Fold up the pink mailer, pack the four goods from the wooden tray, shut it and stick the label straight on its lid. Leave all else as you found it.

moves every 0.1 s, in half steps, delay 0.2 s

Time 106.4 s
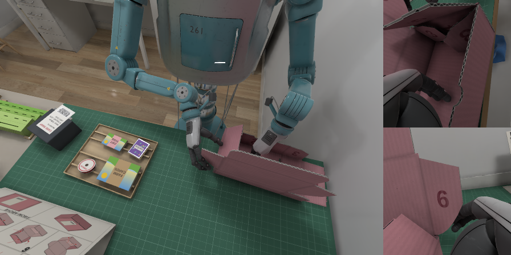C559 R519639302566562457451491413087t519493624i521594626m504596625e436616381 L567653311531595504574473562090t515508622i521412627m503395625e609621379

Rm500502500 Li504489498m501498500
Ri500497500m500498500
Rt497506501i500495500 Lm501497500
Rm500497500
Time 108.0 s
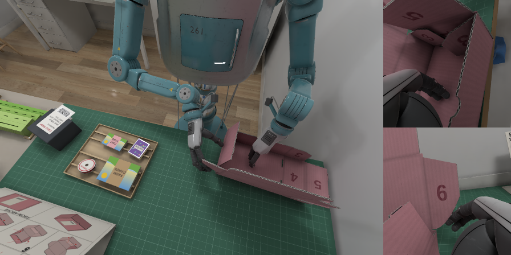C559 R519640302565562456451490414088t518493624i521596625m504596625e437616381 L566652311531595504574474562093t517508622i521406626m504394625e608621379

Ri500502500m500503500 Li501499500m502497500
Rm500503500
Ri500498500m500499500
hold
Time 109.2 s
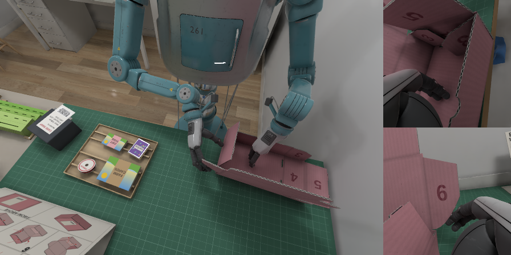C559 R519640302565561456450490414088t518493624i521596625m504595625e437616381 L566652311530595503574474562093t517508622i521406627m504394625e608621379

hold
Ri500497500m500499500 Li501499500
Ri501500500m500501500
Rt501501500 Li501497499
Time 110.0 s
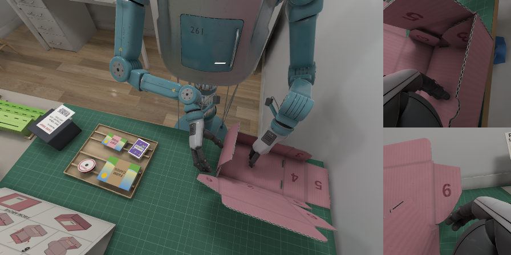C559 R520641302564562455450489414088t513495624i521598626m504598625e439617382 L566653311530595503574474562093t517508622i520407627m505393625e608621379

Lm501499500
Li502494498
Rt504501500 Li502493498
Li502492498
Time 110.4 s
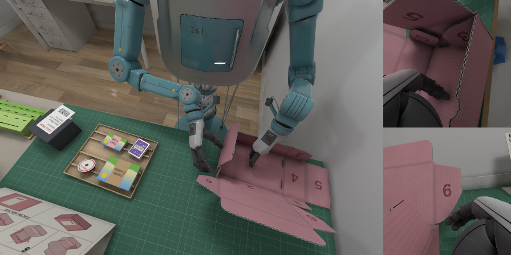C559 R520641302564562455450488414088t514495625i521598626m504598625e438617381 L566653311530595504574474562093t517508622i520407627m505393625e608621379

Rt505501500 Lm500500501
hold
Li503493499
Li503494499
Rt506500500
Lm500501501
Lt499500500m500501502
Rt506501501
Li503494499
hold
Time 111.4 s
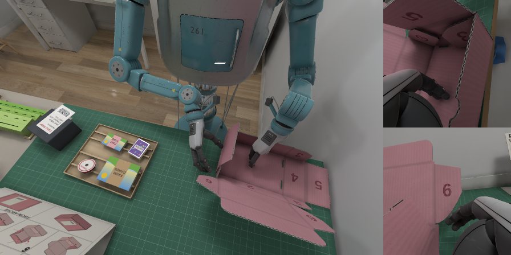C559 R520642302563563454450488414088t515495624i521598626m504598625e438617381 L566653311530595503574474562094t517508622i521406626m504393625e609621379

Li502496499m500501501
hold
Li502497500
hold
Rt506501500 Li502498500
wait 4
Li502498500m500501501
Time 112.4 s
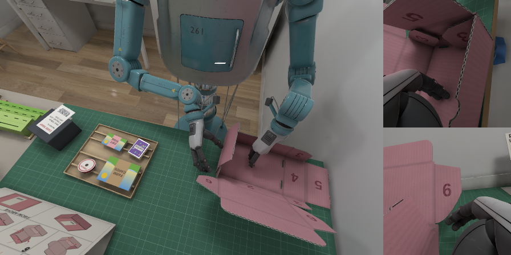C559 R520642302563563455450488414088t515495624i521598626m504598625e438617381 L566653311530595503575474562093t517508622i521406626m504394625e608621379

Li501499500
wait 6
Li502499500
Rt507501501 Li502500500
hold
Lm501501501
hold
Rt506501500
Li501500501
Li501501501
Rt506501500 Lm501500501
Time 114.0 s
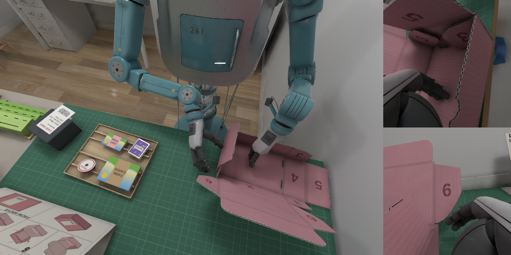C559 R519642302563563455450488414088t515495624i521598626m504598625e438617381 L566653311530595503574474562093t517508622i521406627m504394626e608621379

hold
Li501500500
Li501499499
Li501498499m501500500
Li501499500
Li501500501
hold
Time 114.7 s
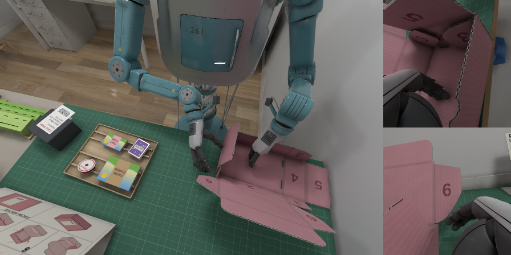C559 R519642302563563455450488414088t515495624i521598626m504598625e438617381 L566653311530595503574474562093t517508622i521406627m504394625e608621379

Li501499500
Li502497499
Li502496499
hold
Li502497500
hold
R497498494505504496500t505502501 Li502496499
R480498491510506490500 Li502494498
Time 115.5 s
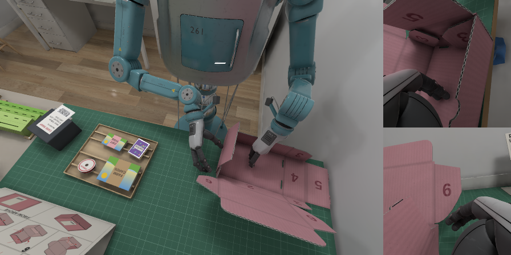C559 R519642302564563455450489414088t515495624i521598626m504598625e438617381 L566652311530595504574474562094t517508622i521406627m504393625e608621379

R462496481514504487500 Li502493498
R452496466509502489500
R457496453503494490500t501500500e463472484 Lm501501501
R477498455503480490500t499500500e461462471
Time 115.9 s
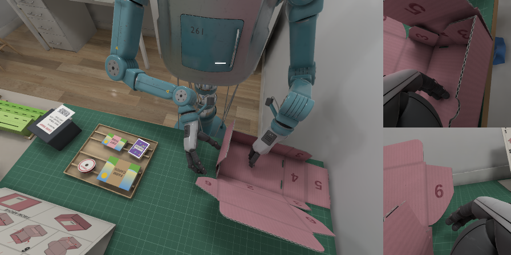C559 R512641298568560458449499414087t519497625i521598626m504598625e433615381 L566653311530595503574474562094t517508622i521405626m504393625e608621379

R498496462505468487500e464454462 Li502495499
R515494477510462487500t498499499
R524488493513466489500t498499499 Lm501502501
R526480515517484494500 Lt500499500i501496499
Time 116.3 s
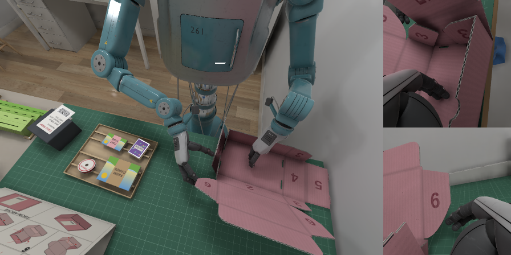C559 R513639292581555478470507405087t517496625i521598626m504598625e426605373 L566653311530595503574474562094t517508622i521405626m504393625e609621379

R527478533520500497500t499499500
R527480542523506497500 Li501496500
R528486541521508496500i501500500 Li501497500
R530492537518512496500e514508499
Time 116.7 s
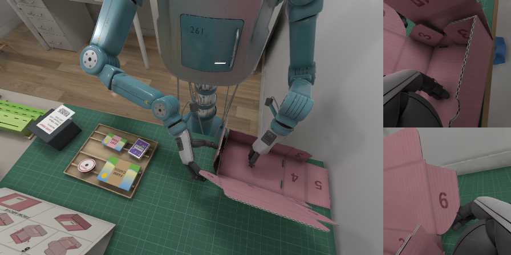C559 R518634300583554487472521407088t515495624i521599626m504598625e425601369 L566653311530595503574474562093t517508622i521405626m504393625e608621379

R526496528514510499500e515508497 Li501497500
R515498515507506499500
Ri500498500
Rt499500500
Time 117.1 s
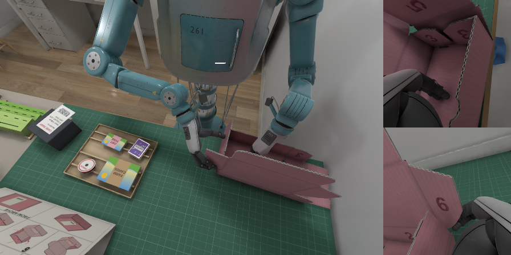C559 R522633305583554486466529410089t515495624i521600625m504598625e427602369 L566652311530595503575474562093t517508622i521406627m504393625e608621379

Ri500498500 Li501496499
Ri500498500 Li501495499
hold
hold
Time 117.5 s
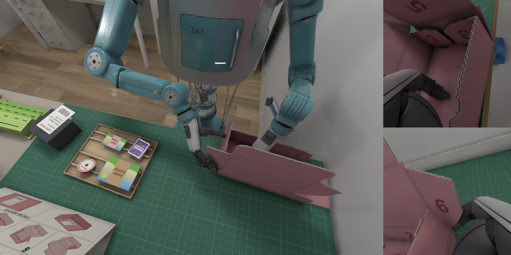C559 R522633305583554486466529410088t515495624i521599625m504598625e427603370 L566652311530595503575474562093t517508622i521406627m504393625e608621379

Li501494499
Li502493498
Rt501500500 Li502492498
Ri500498501 Lm501502501
Li502492498
Ri499498501 Li502491498
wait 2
R502502497502500501500 Lm501503501
hold
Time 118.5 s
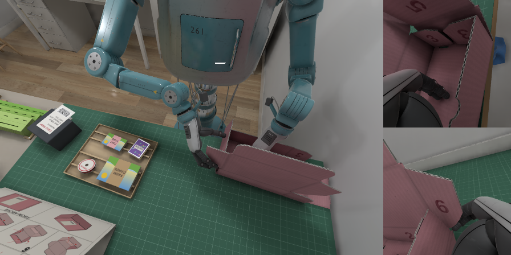C559 R522633305583554486466529410088t515495624i521598626m504598625e427603370 L566652311530595503575474562094t517508622i521405627m504393625e609621379

Ri500498500 Li501491498
hold
hold
Rt501501500 Lm501504501
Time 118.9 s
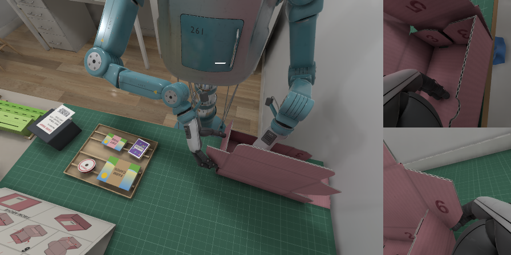C559 R522633305583555487466529410088t515495624i521598626m504598625e427602369 L566652311530595503575474562094t517508622i521405627m504393625e609621379

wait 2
Ri501499500
hold
Li502490497
hold
Ri500500501
Lm501505501
Li502491498
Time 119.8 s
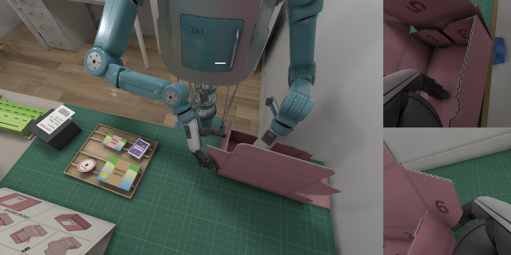C559 R522633305583554487466529411088t515495624i522598625m504598625e427602369 L566653311530595503575474561094t517508622i521405626m504393625e609621379

Li501492498
R501502498i499498500 Li501492499
Lt499500500i501493499
Rt500500501 Li501494499
Ri500499500
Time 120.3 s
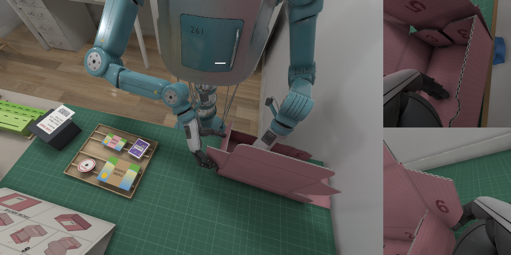C559 R522633305583554487466529410088t515496624i521598626m504598625e427602369 L566653311530595503575474561093t517508622i520405626m504395625e609621379

Li502495499m500501501
hold
Li502496500m500500501
Rt500500499 Lm500499501
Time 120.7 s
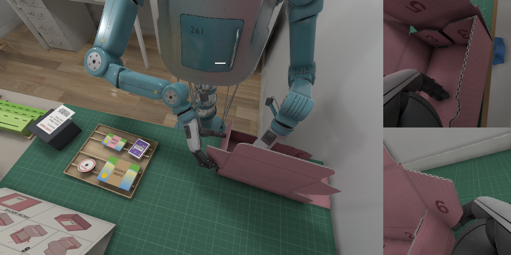C559 R522633305583554487466529410088t515496625i521598625m504598625e427602369 L566653311530595504575474561092t517508622i520405626m505397626e608621379

Li502496500
Ri500498500 Li503496499m500498500
Lm500497500
hold
Ri500499500 Li503495499m499496499
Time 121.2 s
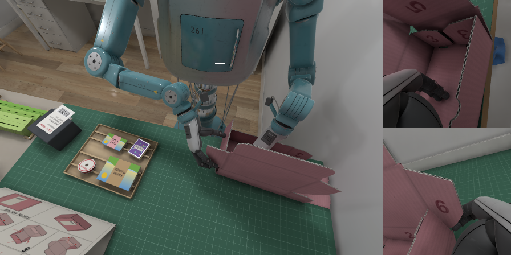C559 R522633305583554487466529410088t515495624i521598625m504598625e427602369 L566653311530595503575474561093t517508622i521405626m505397626e609621379

R504502497500502500500
R510502499498514503500 Li503496500m499495500
R521504500495526509500 Li503497500
R530508496488532514500 Lm500496500
R536512493479532518500e575536505
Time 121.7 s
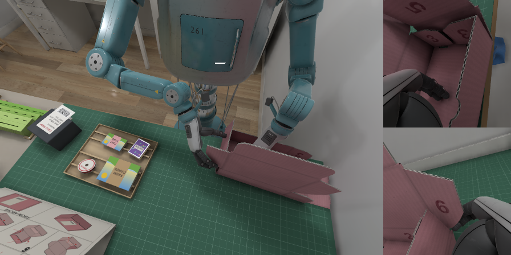C559 R523634305580557478457527414088t515495624i521598625m504598625e432606370 L566652311530595504574474562094t517508622i521405627m504394626e609621379

R533520491470522517500e562528507
R528528491464508519500e546524512
R519534495468504524500t501503501e538518510
R511534497480506528500i499500500 Li503496499
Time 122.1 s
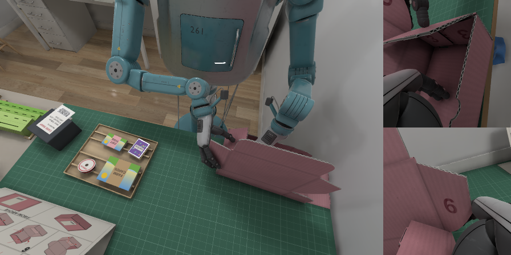C559 R528636303569558457443507418090t515493624i521597625m504598625e444612372 L566652311530595503574474562094t517508622i521405627m504394626e608621379

R506528497490504522500t498504501 Lm499496499
Rt497504501 Li503495499
Rt496504501i500500501 Lm499496499
hold
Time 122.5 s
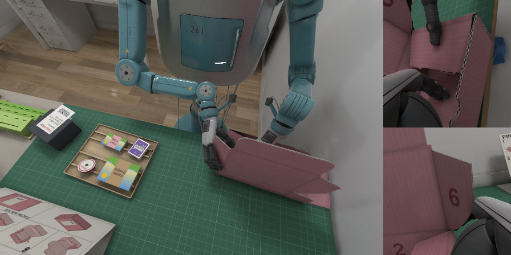C559 R529640303559562448441488420089t518494624i520598625m504599625e448613372 L566653312530595503574474562094t517508622i521405626m504394625e609621379

Rt495503500
Ri501499500 Lm501499500
Rt494503500
Rm500499500 Lm501500501
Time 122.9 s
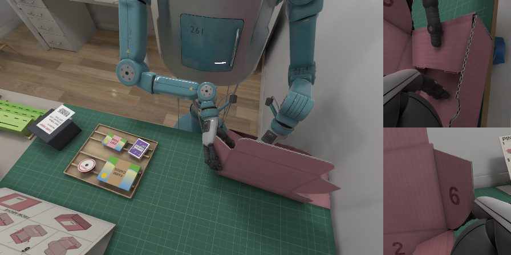C559 R529640303559562448441488420089t518495625i521599626m504599625e448613372 L566652311530595504574474562095t517508622i521405626m503391625e609621379

Rt493503500
Lm501501501
Rt493503500
Ri500498500 Lm501502501
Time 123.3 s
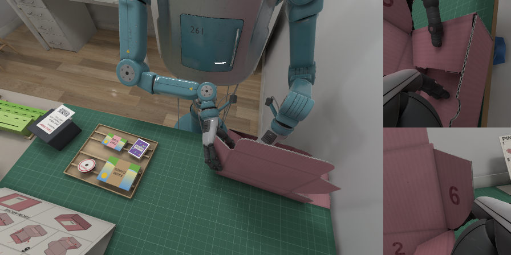C559 R529641303559561447441488420089t517495625i521599625m504599625e448613372 L566652311530595503574474562095t517508622i521405626m504392625e608621379

Rt493503500
Li502495499
Rt493503500 Lm501503501
Rm500498500
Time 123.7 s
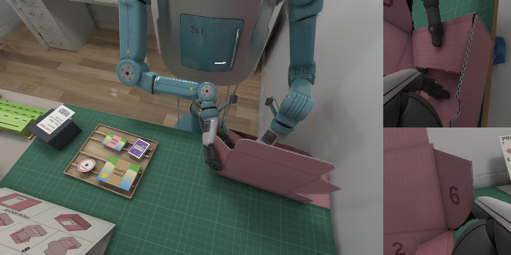C559 R529641303559561447441488420088t516495624i521598625m504599625e448613372 L566652311530595503574474562095t517508622i521405626m504392625e609621379

Rt492503500
Lm501504501
hold
hold
Rt493503499i501498500
